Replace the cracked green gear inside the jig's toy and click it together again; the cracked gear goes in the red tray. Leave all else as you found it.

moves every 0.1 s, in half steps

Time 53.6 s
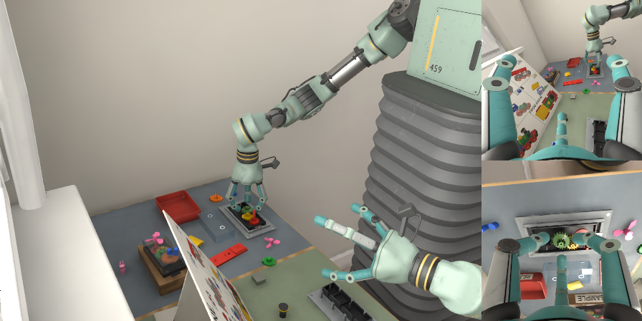C527 R506668501500600500493500400039t500470646i523513645m477513645e552607555 L546621408425507566563477574142t500582647i571459647m429459647e651584355

hold
hold
R502500501
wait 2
Rt500506500i496498500m504498500
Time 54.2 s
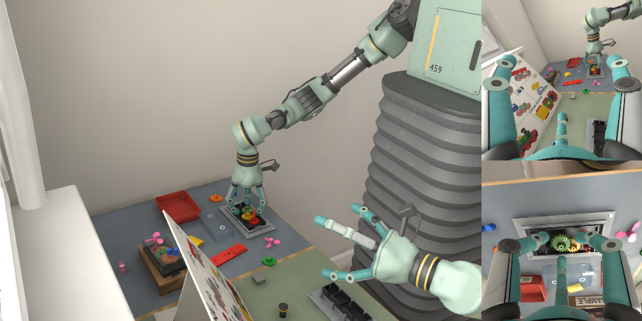C527 R506670501500600500493500400047t500468647i527516646m473516646e553608554 L546621408425507566563477574142t500582647i571459647m429459647e651584355

hold
Rt500506500i496498500m504498500
Rt500506500i496497500m504498500
Rt500506500i496497500m504498500
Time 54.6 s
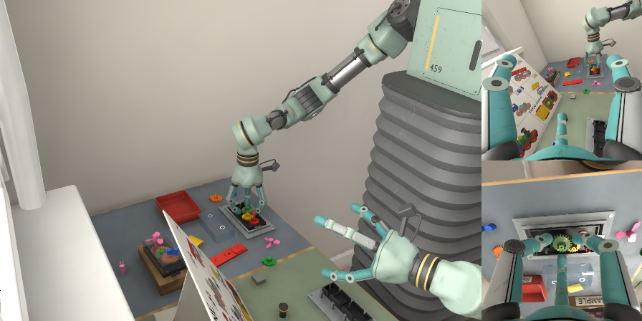C527 R506670501500600500493500400036t500475647i523514646m477514646e553608554 L546621408425507566563477574142t500582647i571459647m429459647e651584355

Rt500501499i496498500m504497500
Rt500499499i499500500m504497500
Rt500505499i496498499m503498499
Rt500509498i493496497m506497497
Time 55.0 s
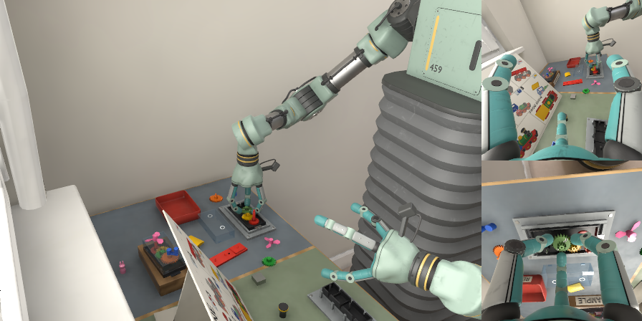C527 R506669501500600500493500400032t500476646i521512647m480511647e553608554 L546621408425507566563477574142t500582647i571459647m429459647e651584355

Ri493495497
Ri493496497m505497498
R503498502t500504499i495497498m504498499
R502490501t500505498i494496497m505497498
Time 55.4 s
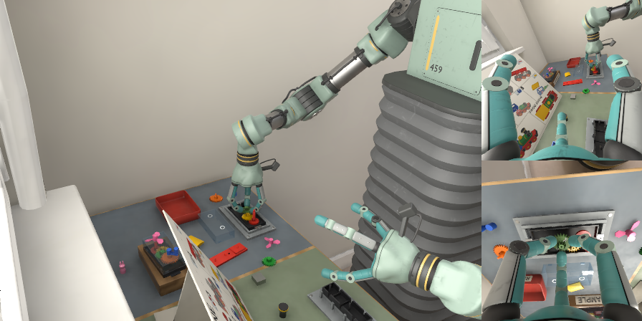C527 R506669501500600500493500400023t500482646i517510645m483510645e552608554 L546621408425507566563477574142t500582647i571459647m429459647e651584355

R502478501t500506497i493495497m506497497
R496458502500500504500t500507497i492495496m508496496
R485434505498502508500t500508497i491494496m509495496e487484511
R460432509496504514500t500509496i490494495m510494495
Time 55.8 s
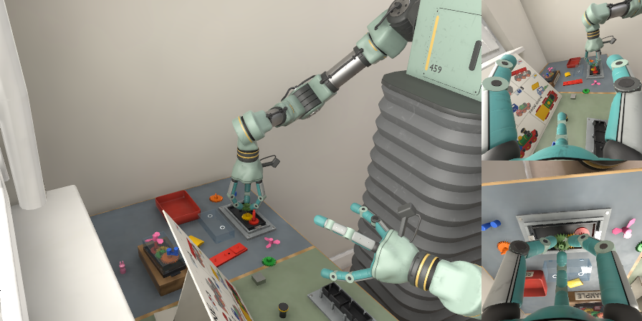C527 R505665501499600500493500400022t500482646i517510645m483510645e552607555 L546621408425507566563477574142t500582647i571459647m429459647e651584355

R423446518494506522500i489493495m511494495
R390472522494506526500t500510495i487493494m512493494
R369492526494508531500t500511495i486492493m513492493
R360502525493508533500
